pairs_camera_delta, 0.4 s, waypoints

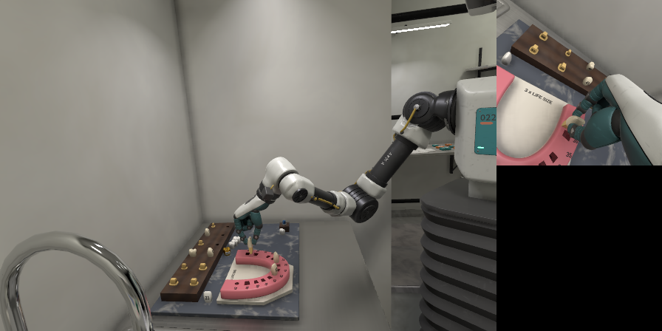R 3 217 864, 8 98 20, -96 2 29, 2, tips 15 34 124, 16 56 125, 7 44 64, -10 41 57, -22 41 52. Base. Camera 486, -9 -98 -19

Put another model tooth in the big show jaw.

position x=+61 y=+9 z=-72 rotation rx=+0.2 ry=+2.8 rz=+0.0 grip=-2 thumb thumb_x=+1 thumb_y=+13 thumb_z=-4 index index_x=+2 index_y=-11 index_z=-4 middle middle_x=+0 middle_y=+0 middle_z=-1 ring ring_x=-1 ring_y=+1 ring_z=-1 little little_x=+0 little_y=+1 little_z=-1 | base forward=+0 left=+0 turn_left=+0.0
